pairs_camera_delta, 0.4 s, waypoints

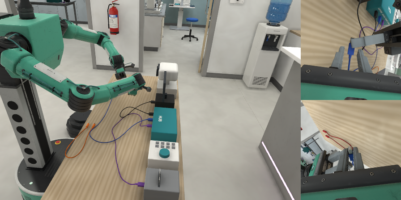R -134 -66 1379, -31 19 93, -10 97 -23, 12. L -159 -82 1393, 33 91 -24, -3 -24 -97, 31. Base. Camera 1573, 4 -85 -52

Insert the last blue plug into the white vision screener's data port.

R: position x=+0 y=+0 z=+0 grip=-12 | L: position x=+3 y=+11 z=-3 rotation rx=+0.1 ry=+0.0 rz=-0.1
